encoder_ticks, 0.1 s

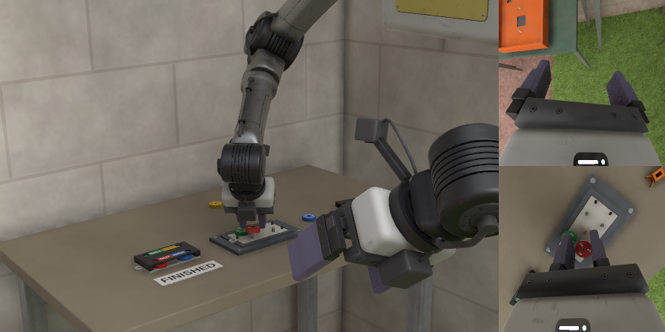R joints 12 58 -68 108 34 -95 -2, 208 -409 52, -29 -50 -81, -86 50 0, 28. L joints -6 22 15 121 69 -90 98, 395 281 263, 35 -68 -65, -92 -12 -37, 94. Torso joints 615. Base. Camera 728 868 566, -36 -89 -28, -92 38 -3
2188,2711,1269,3274,2438,966,2022,28,1981,2293,2218,3425,2830,1019,3167,94,615,0,0,2048

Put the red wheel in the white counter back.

2189,2705,1268,3267,2437,966,2020,20,1981,2294,2218,3424,2830,1019,3167,94,615,0,0,2048
